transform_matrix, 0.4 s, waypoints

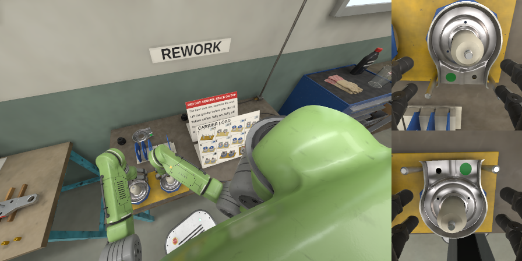R 398 -78 121, 12 -4 -99, -28 -96 0, 102, tips 18 -59 147, 18 59 147, -18 58 147, -18 -58 147. L 456 97 125, 0 0 -100, 29 96 0, 101, tips 18 59 147, 18 -59 147, -18 -59 147, -18 59 147. Base. Camera 92 -42 854, 49 -35 -80, -57 -82 0
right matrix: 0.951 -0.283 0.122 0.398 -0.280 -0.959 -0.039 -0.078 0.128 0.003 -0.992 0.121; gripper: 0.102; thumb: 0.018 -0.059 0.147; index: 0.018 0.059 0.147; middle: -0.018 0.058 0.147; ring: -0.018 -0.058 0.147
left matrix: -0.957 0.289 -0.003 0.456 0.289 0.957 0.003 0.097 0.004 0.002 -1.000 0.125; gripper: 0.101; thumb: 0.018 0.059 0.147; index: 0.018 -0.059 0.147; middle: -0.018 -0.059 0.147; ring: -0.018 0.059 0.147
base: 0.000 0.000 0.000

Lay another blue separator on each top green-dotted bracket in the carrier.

right matrix: 0.877 -0.291 0.383 0.453 -0.267 -0.957 -0.117 -0.104 0.400 0.000 -0.917 0.141; gripper: 0.076; thumb: 0.018 -0.049 0.147; index: 0.018 0.041 0.147; middle: -0.018 0.040 0.147; ring: -0.018 -0.039 0.147
left matrix: -0.953 0.302 0.000 0.507 0.302 0.953 0.003 0.049 0.001 0.003 -1.000 0.165; gripper: 0.074; thumb: 0.018 0.049 0.147; index: 0.018 -0.039 0.146; middle: -0.018 -0.040 0.147; ring: -0.018 0.040 0.146
